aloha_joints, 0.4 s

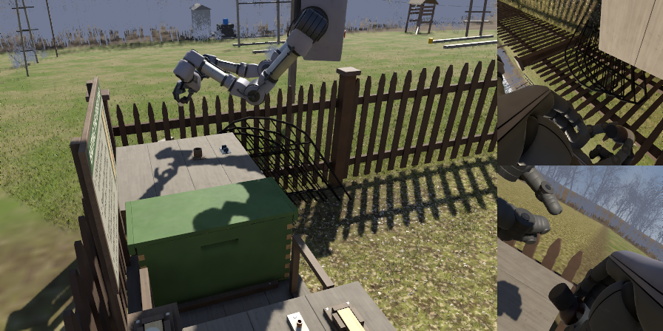R joints 36 -14 65 25 -59 -33, 682 -21 206, 14 31 -94, 79 54 30, 26, tips 15 25 124, 22 66 125, 5 67 125, -12 43 55, -28 40 51. L joints 33 -6 87 51 -96 -153, 630 50 294, 73 -57 -37, 68 63 37, 36, tips 16 -21 124, 23 -73 125, 5 -72 125, -11 -40 66, -27 -38 59. Torso joints 606. Base. Camera -51 1675 783, 20 -86 -47, -98 -22 -1
[0.570, -0.099, 1.525, 0.898, -1.679, -2.675, 0.38, 0.016, -0.021, 0.124, 0.023, -0.073, 0.125, 0.005, -0.072, 0.125, -0.011, -0.040, 0.066, -0.027, -0.038, 0.059, 0.636, -0.246, 1.132, 0.435, -1.035, -0.574, 0.27, 0.015, 0.025, 0.124, 0.022, 0.066, 0.125, 0.005, 0.067, 0.125, -0.012, 0.043, 0.055, -0.028, 0.040, 0.051, 0.606, 0.000, 0.000, 0.000]

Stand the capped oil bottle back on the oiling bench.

[0.515, -0.060, 1.687, 0.951, -1.747, -2.591, 0.38, 0.015, -0.020, 0.124, 0.022, -0.073, 0.125, 0.005, -0.072, 0.125, -0.011, -0.040, 0.065, -0.027, -0.038, 0.059, 0.464, -0.186, 1.259, 0.562, -1.054, -0.377, 0.11, 0.020, 0.063, 0.108, 0.021, 0.048, 0.119, 0.005, 0.048, 0.117, -0.012, 0.043, 0.055, -0.027, 0.040, 0.051, 0.606, 0.000, 0.000, 0.000]
